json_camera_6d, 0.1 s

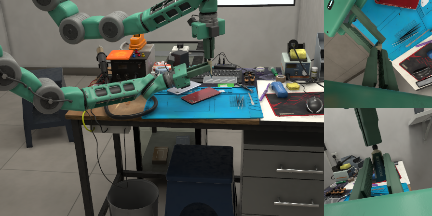R 176 -154 1566, 94 -31 -16, -1 42 -91, 23. L 170 -175 1557, 7 91 42, 88 -25 39, 6. Base. Camera 707, -5 -91 -42
{"right": {"position": [0.176, -0.154, 1.566], "rotation": [-0.353, -0.850, -0.391, -0.014, 0.423, -0.906], "gripper": 0.023}, "left": {"position": [0.170, -0.175, 1.557], "rotation": [-0.461, -0.344, 0.818, 0.884, -0.250, 0.394], "gripper": 0.006}, "base": [0.000, 0.000, 0.000]}

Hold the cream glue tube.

{"right": {"position": [0.176, -0.154, 1.566], "rotation": [-0.354, -0.850, -0.391, -0.014, 0.423, -0.906], "gripper": 0.021}, "left": {"position": [0.170, -0.175, 1.557], "rotation": [-0.463, -0.344, 0.817, 0.883, -0.252, 0.395], "gripper": 0.021}, "base": [0.000, 0.000, 0.000]}
